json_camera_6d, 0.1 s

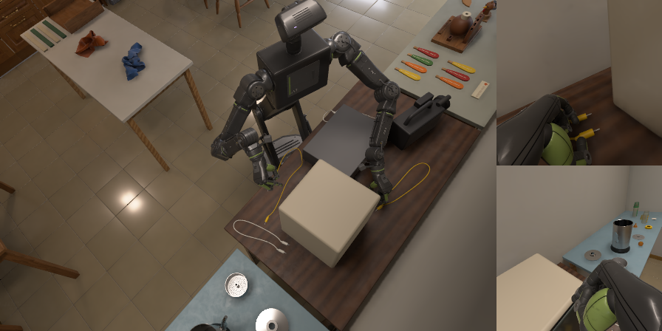R 124 74 1263, 76 48 44, -30 86 -42, 0, tips 21 44 81, 17 47 124, 6 44 74, -10 40 66, -22 39 60. L 602 163 1524, -12 77 62, -56 -57 60, 12, tips 18 -28 106, 18 -66 108, 6 -44 74, -10 -40 66, -21 -39 60. Base. Camera 1501, -14 -48 -87
{"right": {"position": [0.124, 0.074, 1.263], "rotation": [0.577, -0.185, -0.795, -0.303, 0.856, -0.419], "gripper": 0.000, "thumb": [0.021, 0.044, 0.081], "index": [0.017, 0.047, 0.124], "middle": [0.006, 0.044, 0.074], "ring": [-0.010, 0.040, 0.066], "little": [-0.022, 0.039, 0.060]}, "left": {"position": [0.602, 0.163, 1.524], "rotation": [-0.820, 0.275, -0.501, -0.559, -0.574, 0.599], "gripper": 0.012, "thumb": [0.018, -0.028, 0.106], "index": [0.018, -0.066, 0.108], "middle": [0.006, -0.044, 0.074], "ring": [-0.010, -0.040, 0.066], "little": [-0.021, -0.039, 0.060]}, "base": [0.000, 0.000, 0.000]}

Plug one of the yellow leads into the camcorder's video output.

{"right": {"position": [0.124, 0.074, 1.263], "rotation": [0.577, -0.185, -0.795, -0.303, 0.856, -0.419], "gripper": 0.000, "thumb": [0.022, 0.044, 0.081], "index": [0.017, 0.048, 0.125], "middle": [0.006, 0.044, 0.074], "ring": [-0.010, 0.040, 0.066], "little": [-0.022, 0.039, 0.060]}, "left": {"position": [0.598, 0.167, 1.526], "rotation": [-0.825, 0.271, -0.497, -0.552, -0.579, 0.600], "gripper": 0.012, "thumb": [0.017, -0.028, 0.106], "index": [0.018, -0.066, 0.108], "middle": [0.006, -0.044, 0.073], "ring": [-0.010, -0.040, 0.066], "little": [-0.021, -0.039, 0.060]}, "base": [0.000, 0.000, 0.000]}
